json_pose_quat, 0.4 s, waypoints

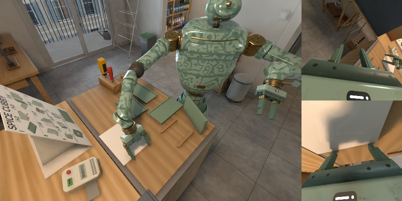R 674 -341 25, 31 42 -85, -80 60 0, 96. L 536 200 224, 77 -21 -61, 1 -94 34, 50. Base. Camera 1024 -238 704, -72 -11 -68, -14 99 -1
{"right": {"position": [0.674, -0.341, 0.025], "rotation": [0.242, -0.429, 0.861, 0.122], "gripper": 0.096}, "left": {"position": [0.536, 0.200, 0.224], "rotation": [0.153, 0.893, 0.078, 0.417], "gripper": 0.050}, "base": [0.000, 0.000, 0.000]}

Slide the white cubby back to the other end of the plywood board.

{"right": {"position": [0.669, -0.348, 0.023], "rotation": [0.236, -0.426, 0.865, 0.121]}, "left": {"position": [0.536, 0.199, 0.224]}}
